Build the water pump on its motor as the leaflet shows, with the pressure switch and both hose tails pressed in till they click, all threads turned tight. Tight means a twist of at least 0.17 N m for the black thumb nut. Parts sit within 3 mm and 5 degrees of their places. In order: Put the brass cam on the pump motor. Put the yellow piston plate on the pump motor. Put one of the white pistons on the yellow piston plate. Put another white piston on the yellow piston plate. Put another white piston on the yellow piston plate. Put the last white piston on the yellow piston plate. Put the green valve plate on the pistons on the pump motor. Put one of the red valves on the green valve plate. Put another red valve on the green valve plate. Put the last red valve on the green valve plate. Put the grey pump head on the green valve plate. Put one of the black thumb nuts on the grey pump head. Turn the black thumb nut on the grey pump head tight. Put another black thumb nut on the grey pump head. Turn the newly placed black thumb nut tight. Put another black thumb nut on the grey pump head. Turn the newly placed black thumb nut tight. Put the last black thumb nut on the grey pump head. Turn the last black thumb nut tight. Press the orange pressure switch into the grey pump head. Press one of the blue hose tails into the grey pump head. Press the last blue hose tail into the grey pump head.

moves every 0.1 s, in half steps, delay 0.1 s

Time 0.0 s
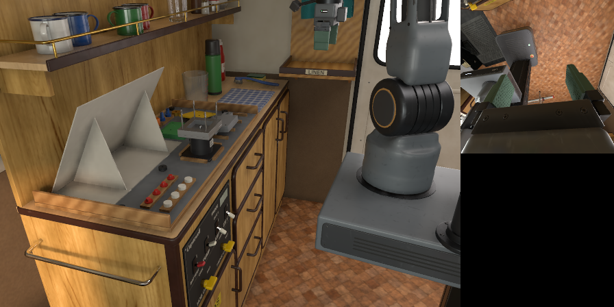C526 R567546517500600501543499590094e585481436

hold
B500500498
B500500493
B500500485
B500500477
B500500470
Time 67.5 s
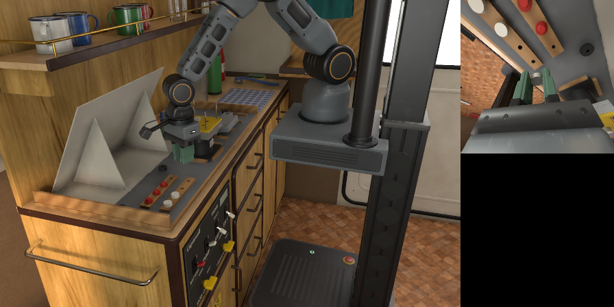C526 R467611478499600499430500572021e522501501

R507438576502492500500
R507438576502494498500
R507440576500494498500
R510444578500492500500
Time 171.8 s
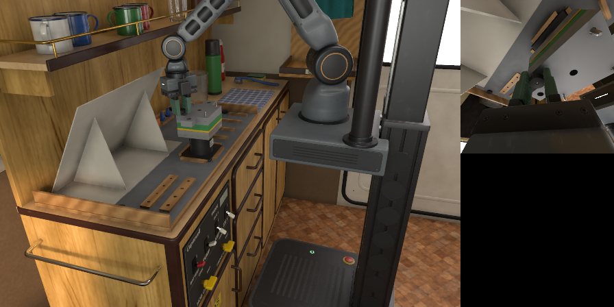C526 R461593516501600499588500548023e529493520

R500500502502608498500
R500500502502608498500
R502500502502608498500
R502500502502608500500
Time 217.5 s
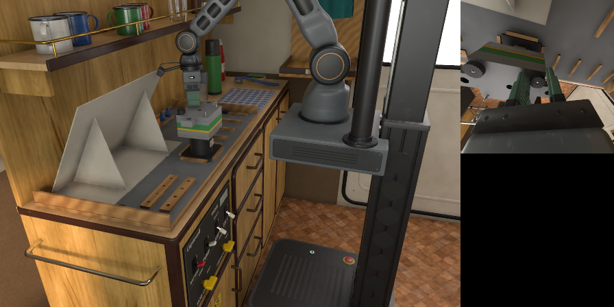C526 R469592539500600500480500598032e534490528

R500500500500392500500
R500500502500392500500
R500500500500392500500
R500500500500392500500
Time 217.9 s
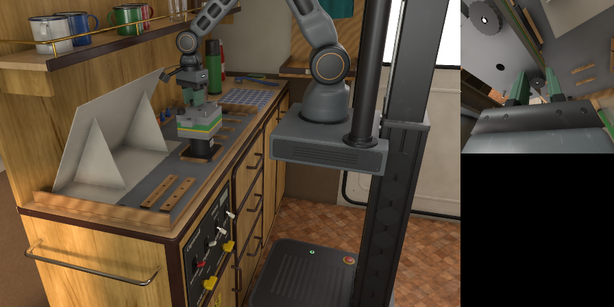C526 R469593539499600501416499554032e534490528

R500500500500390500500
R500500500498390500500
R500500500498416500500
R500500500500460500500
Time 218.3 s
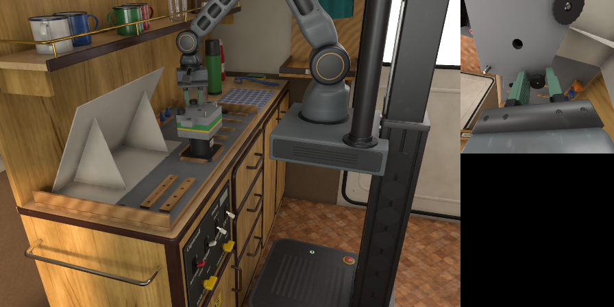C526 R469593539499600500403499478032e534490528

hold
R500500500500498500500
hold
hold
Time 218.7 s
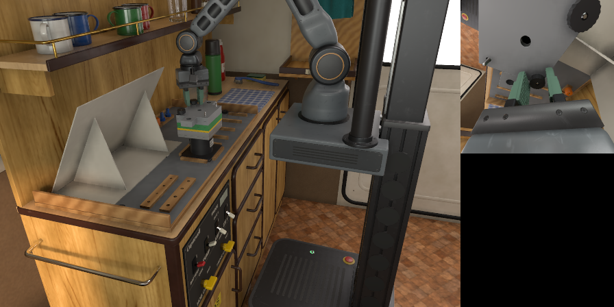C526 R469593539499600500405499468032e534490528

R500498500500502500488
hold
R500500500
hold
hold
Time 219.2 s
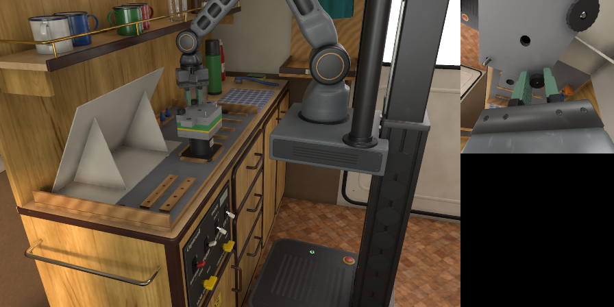C526 R469592539499600500405499468024e534490528

hold
R500500500500524500494
R500502500500566500500
R500502500500596500500
R500502500502606500500
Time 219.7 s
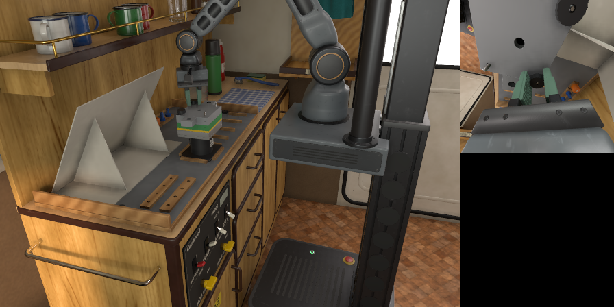C526 R469592539499600500401499490024e534490528

R500502500502610500500
R500502500500610500500
R500502500500608500500
R500502500500608500500
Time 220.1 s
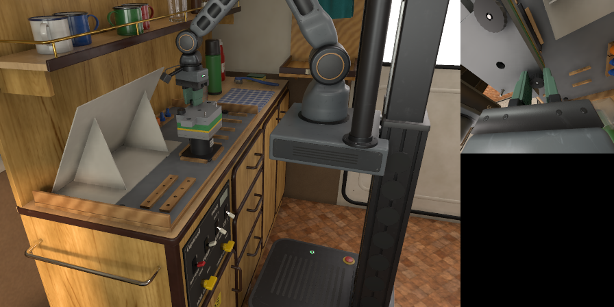C526 R468592539499600501423499564024e534490528

R500502500500608500500
R500502500500610500500
R500502500500610500500
R500502500502608500500
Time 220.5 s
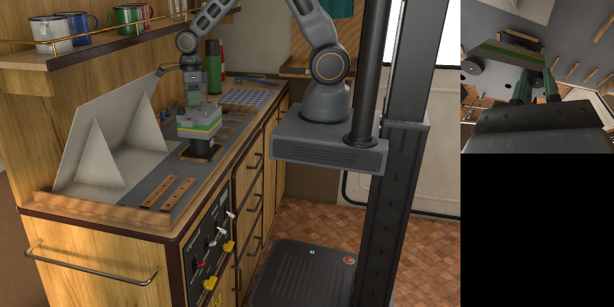C526 R468592539500600500493500600024e534490528

R500502500502608498500
R500502500500608498500
R500500500500610500500
R500500500502610500500
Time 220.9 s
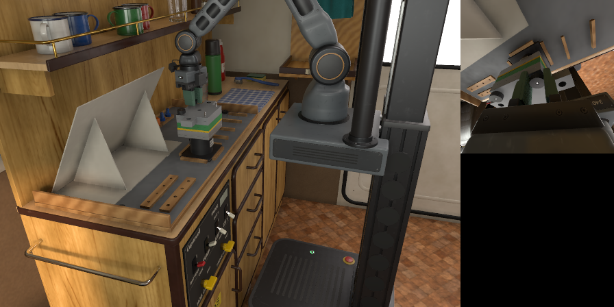C526 R468593539501600500567499574024e533490528

R500500500502608500500
R500500500502608500500
R500500500502608500500
R500500498500610500500
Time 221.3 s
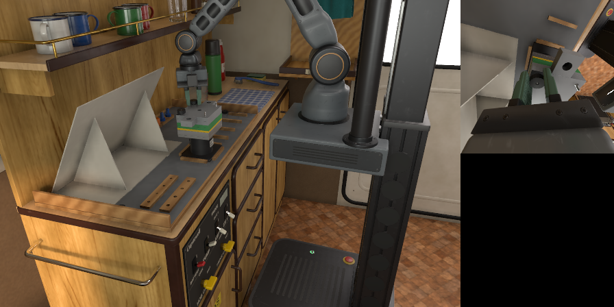C526 R469593539500600499600500503024e533490528

R500500498500610500500
R500500498500608500500
R500500500500584500500
R500500500500542500500
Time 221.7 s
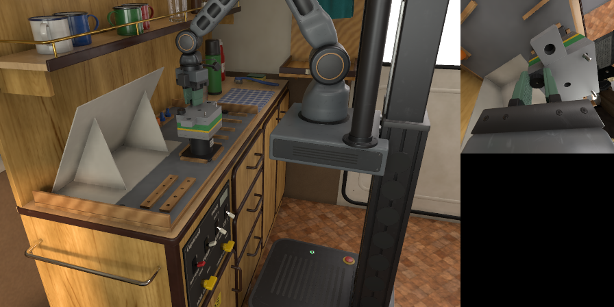C526 R469593539500600499572500430024e534490528

hold
hold
R500500500500500500510
R500500500500500500508
hold
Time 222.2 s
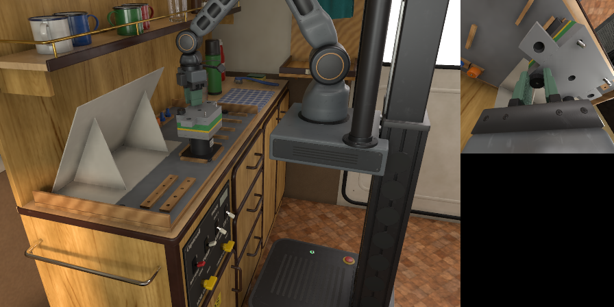C526 R469593539500600499557499418024e534490529

hold
R500500500500492500500
R500500500500456500500
R500500500500416500500
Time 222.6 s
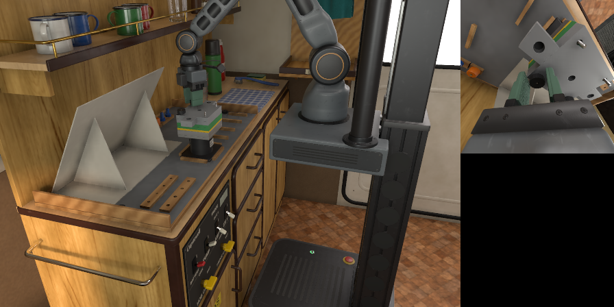C526 R469593539500600499559499419032e534490528

R500500500500396500500
R500500500500392500500
R500500500500390500500
R500500500500390500500
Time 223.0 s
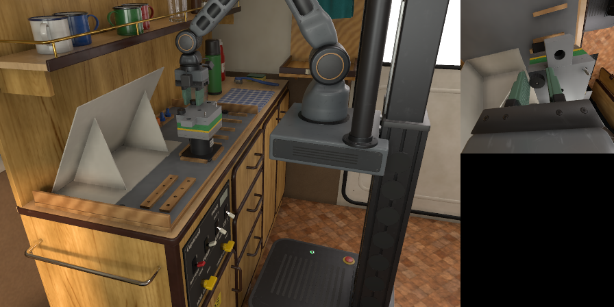C526 R469593539500600499597500476032e534490528

R500500500500392500500
R500500500500392500500
R500500500498392500500
R500500500498392500500
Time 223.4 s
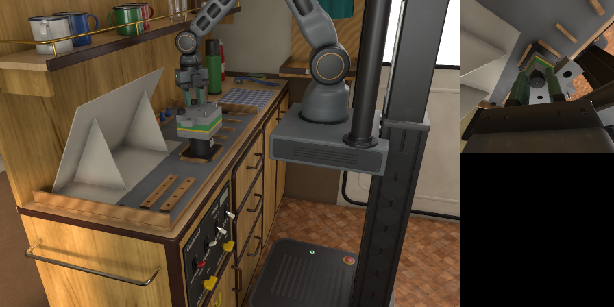C526 R469593539500600500585500553032e534490528

R500500500500392500500
R500500500500390500500
R500500500500390500500
R500500500500392500500
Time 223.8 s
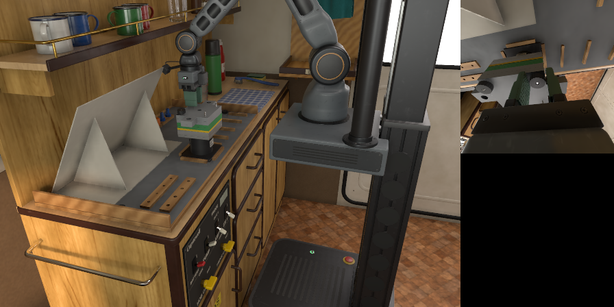C526 R469593539500600500520500598032e534490528

R500500500500392500500
R500500500500392500500
R500500500500392500500
R500500500500392500500
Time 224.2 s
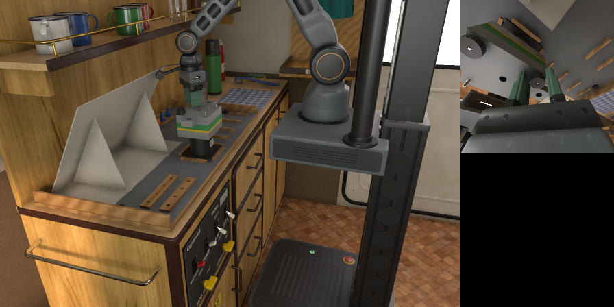C526 R469593539500600501443499582032e534490528

R500500500500392500500
R500500500500390500500
R500500500498390500500
R500500500498400500500
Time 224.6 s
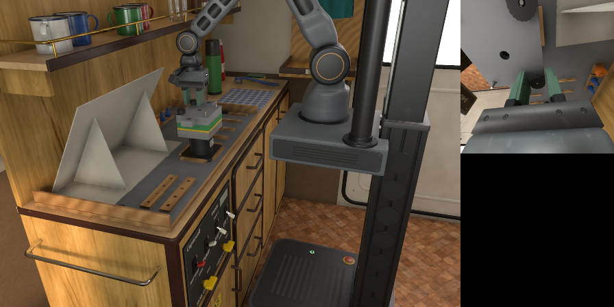C526 R469593539499600501401499516032e534490528

R500500502500436500500
hold
hold
hold
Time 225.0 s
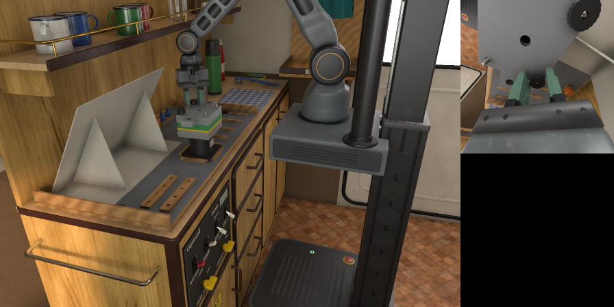C526 R469593539499600500405499468032e534490528

R500500500500500500488
hold
hold
hold
hold
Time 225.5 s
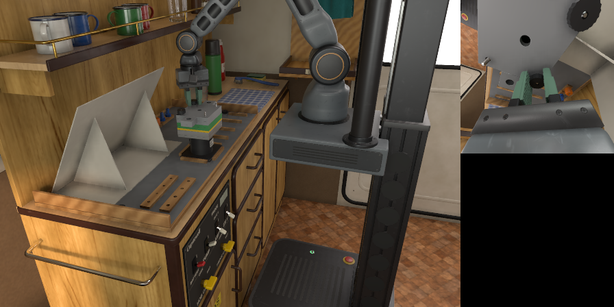C526 R468593539499600500405499468023e534490528

hold
R500500500500524500495
R500500500500568500500
R500500500500598500500
R500500500500606500500
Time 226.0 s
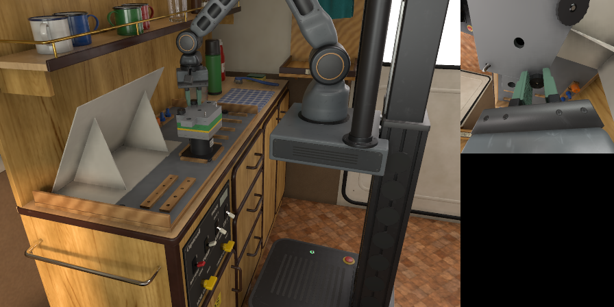C526 R468593539499600500400499490022e534490528

R500500500500608500500
R500500500500610500500
R500500500502610500500
R500500500502608498500
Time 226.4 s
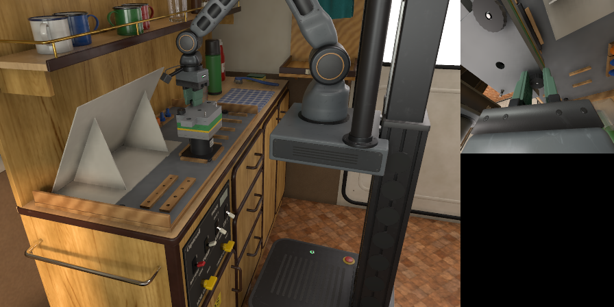C526 R469593539499600500424499564022e534490528

R500500500500608500500
R500500500500608500500
R500500500502608500500
R500500500502610500500
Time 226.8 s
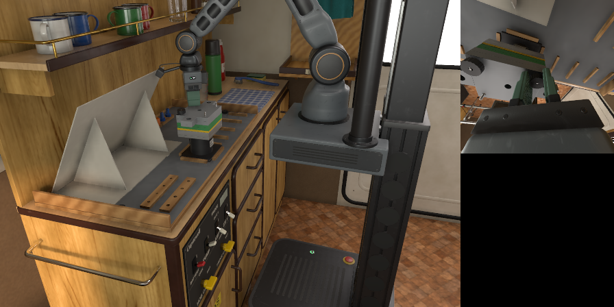C526 R469593539500600500493500600022e534490528

R500500500502610500500
R500500500502608498500
R500500500500608498500
R500500500502608498500
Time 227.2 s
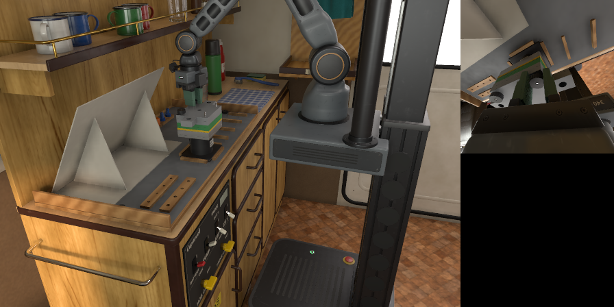C526 R469593539500600500567500574022e533490528

R500500500502608498500
R500500500500610498500
R500500500500610500500
R500500500500608500500
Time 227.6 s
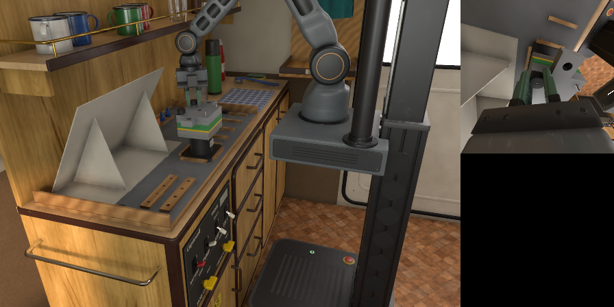C526 R469593539500600499600500503022e533490528

R500500500500608498500
R500500500500608498500
R500500500500586498500
R500500500500542500500
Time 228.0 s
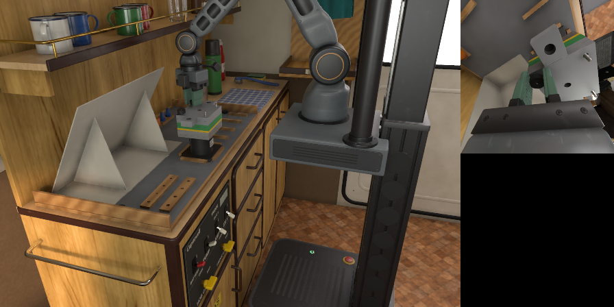C526 R468593539500600499572499430022e533490529

hold
hold
R500500500500500500510
hold
hold
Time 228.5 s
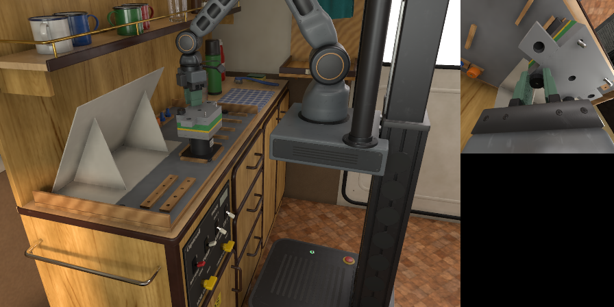C526 R468593539500600499557499418022e534490529

hold
hold
hold
R500500500500494500500
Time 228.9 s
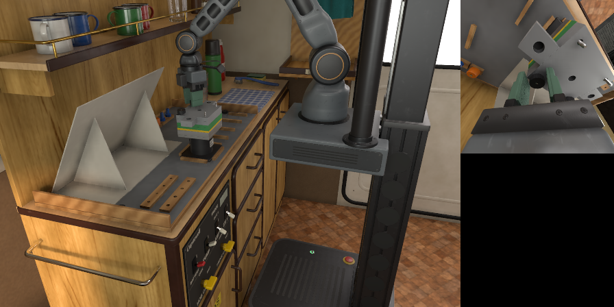C526 R468593539500600499557499418032e534490529

R500500500500456500500
R500500500500414500500
R500500500500396500500
R500500500500392500500
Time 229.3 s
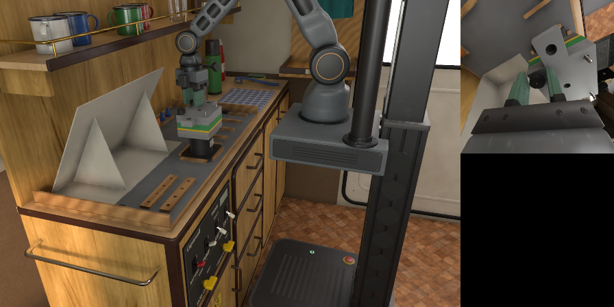C526 R468593539500600499586500448032e533490528

R500500500500392500500
R500500500500392500500
R500500500500392500500
R500500500498390500500
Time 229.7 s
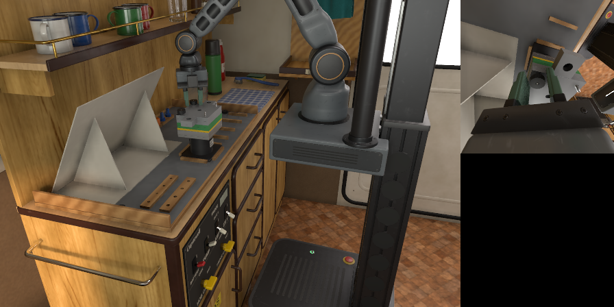C526 R468593539500600500597500525032e533490528

R500500500498390500500
R500500500500392500500
R500500500500392500500
R500500500500392500500
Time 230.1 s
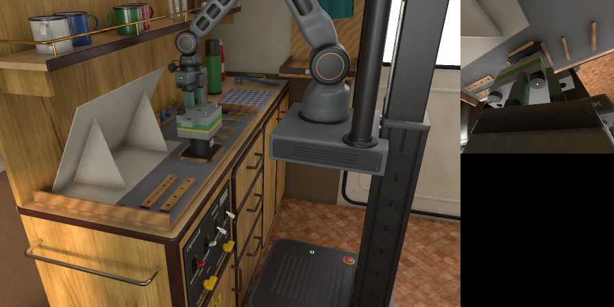C526 R468593539500600500548500587032e533490528

R500500502500392500500
R500500500500392500500
R500498500500392500500
R500498500500390500500
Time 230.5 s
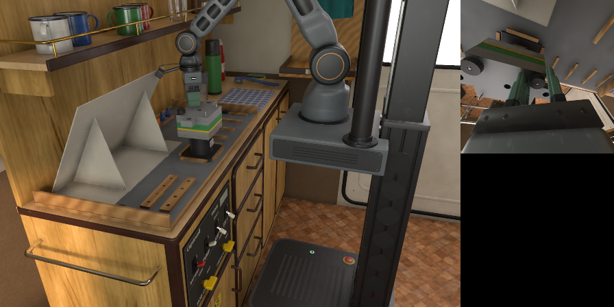C526 R468593539500600501471499596032e533490528

R500500500500390500500
R500502500500392500500
R500500500500392500500
R500500500498392500500
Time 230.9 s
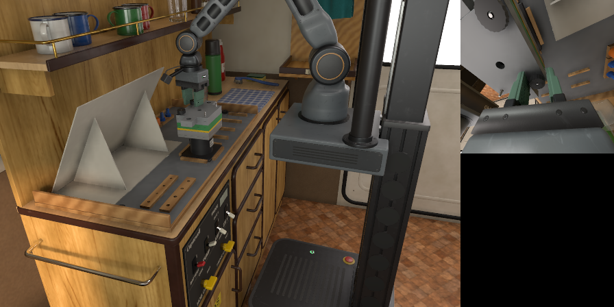C526 R468593539499600501411499545032e534490528

R500500500498392500500
R500500500500398500500
R500500500500436500500
R500500500500476500500
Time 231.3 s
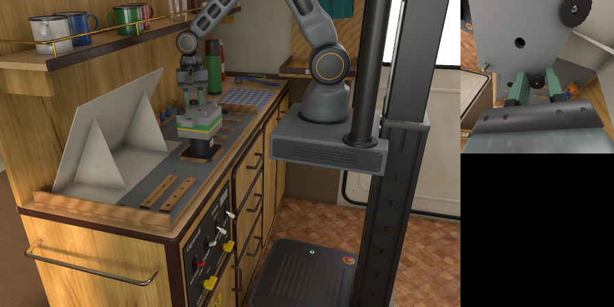C526 R468593539499600500404499472032e534490528

hold
hold
R500498500500502500486
hold
R500500500
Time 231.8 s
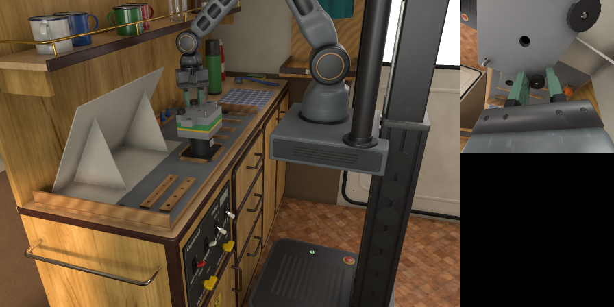C526 R468593539499600500405499468032e534490528

hold
hold
hold
R500500500500506500493
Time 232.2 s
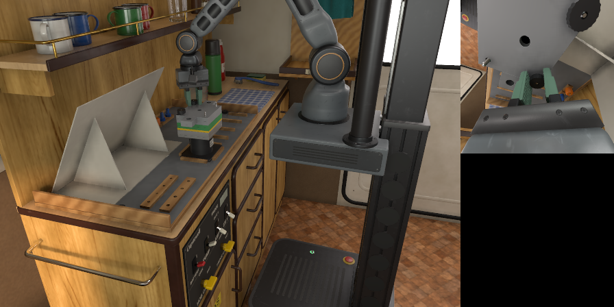C526 R469593539499600500405499469024e534490528

R500500500500544500500
R500500500500586500504
R500500500500608500500
R500500500502610500500
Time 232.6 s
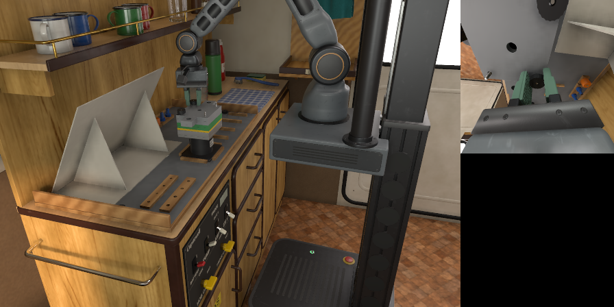C526 R468593539499600500401499510024e534490528

R500500500502610500500
R500502500500610500500
R500500500500612500500
R500500500502612500500
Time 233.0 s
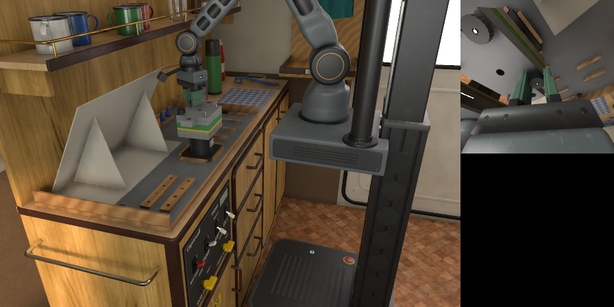C526 R468593539500600501440499580024e534490528

R500500500502610500500
R500500500502610500500
R500500500502610500500
R500500500502610500500
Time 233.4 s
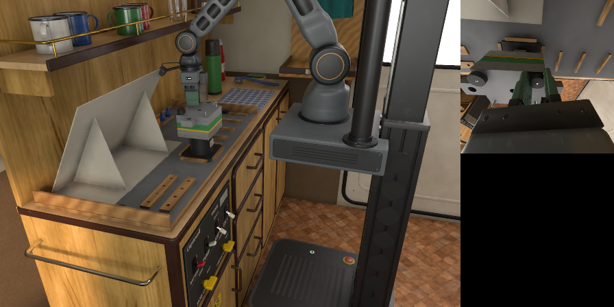C526 R468593539500600500517500599024e533490528

R500500500502612500500
R500500500502612500500
R500500500500610498500
R500500500500606498500
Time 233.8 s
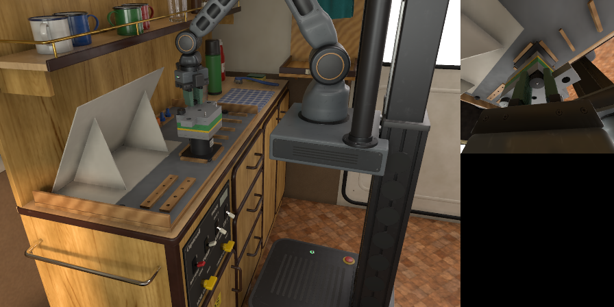C526 R468593539500600500584500555024e533490528

R500500500502588500500
R500500500502568500500
R500500500500558500500
R500500500500556500500
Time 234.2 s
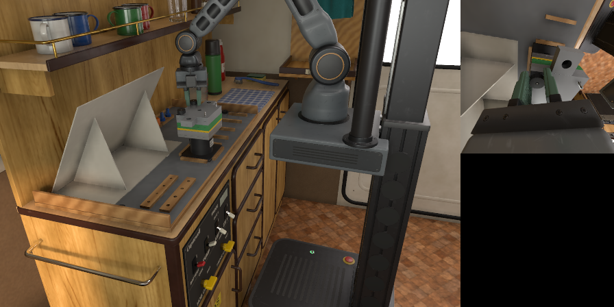C526 R469593539500600500600500499024e533490528

R500500500500556500500
R500500500500550500500
R500500500500532500504
hold
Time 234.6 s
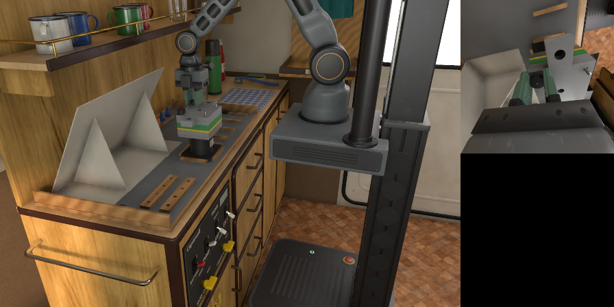C526 R468593539500600499593500463023e533490528

hold
hold
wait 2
R500500500500540498500
R500500500500572498500
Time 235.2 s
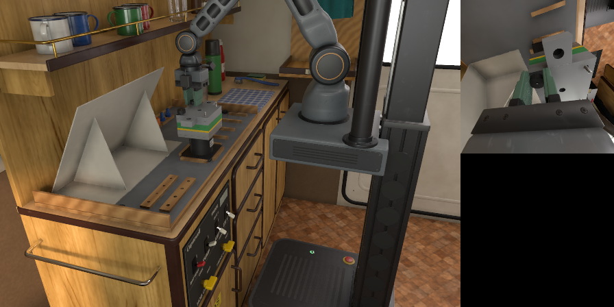C526 R468593539500600499591500458022e533490528

R500500500500556500500
R500500500500524500500
hold
hold
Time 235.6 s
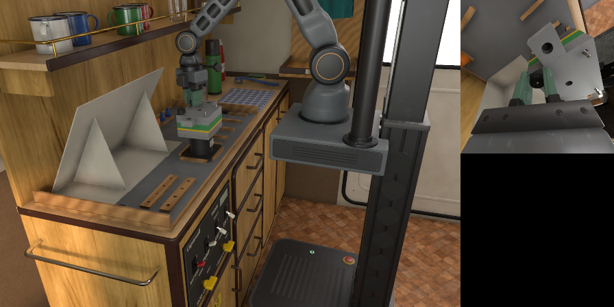C526 R468593539500600499573499432023e533490528

R500500500500504500512
hold
hold
hold
hold
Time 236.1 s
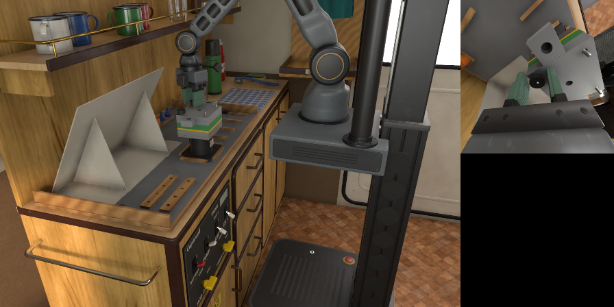C526 R468593539500600499572499431035e533490528

hold
R500498500
R500484500
R500468504500498500500
R505468518502488500500
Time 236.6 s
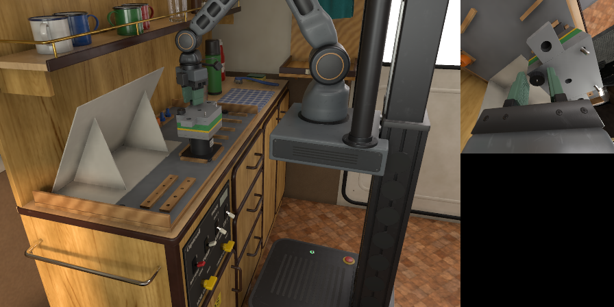C526 R468591539500600499572499431035e534490528

R510480534502474498500
R514498553502460498500
R519512569502450498500
R524524583502440498500
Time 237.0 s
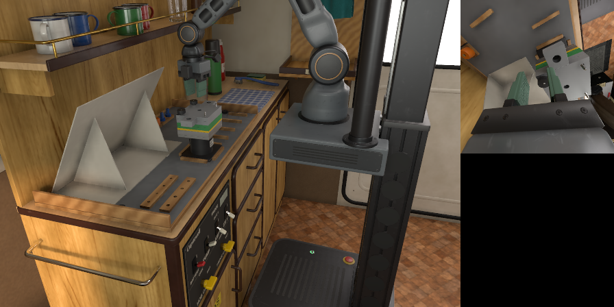C526 R471588547501600501586500449035e537488530

R524530591502434498500
R524536593502432496500
R524540591504434496500
R524544589504434496500
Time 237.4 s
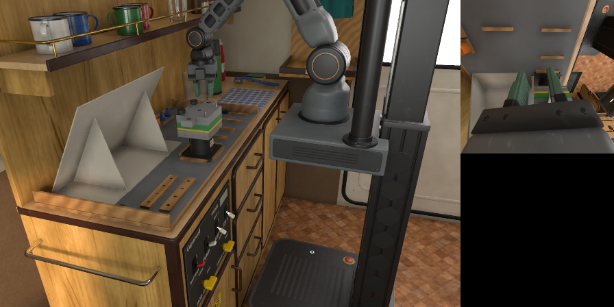C526 R476595567502600503600498494035e535491538

R524544589502434496500
R524546589502434496500
R524546589504434494500
R524546587504434494500
